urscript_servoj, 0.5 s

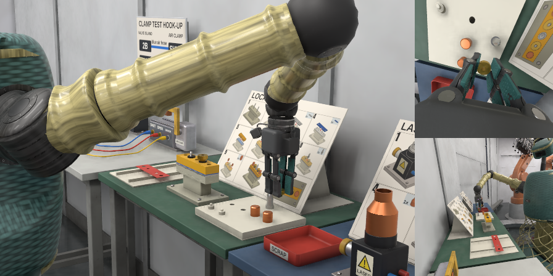R joints 129 50 43 116 106 67 -29, 662 -269 93, 0 1 -100, 99 -15 0, 25. Torso joints 575. Camera -411 -1201 520, 65 73 -21, 74 -67 0
servoj([2.2459, 0.8701, 0.7557, 2.0226, 1.8572, 1.1631, -0.4984])
rq_move(199)
set_torso([0.575])

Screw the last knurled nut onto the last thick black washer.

servoj([2.2509, 0.7119, 0.8762, 2.0054, 1.9658, 1.1968, -0.5678])
rq_move(223)
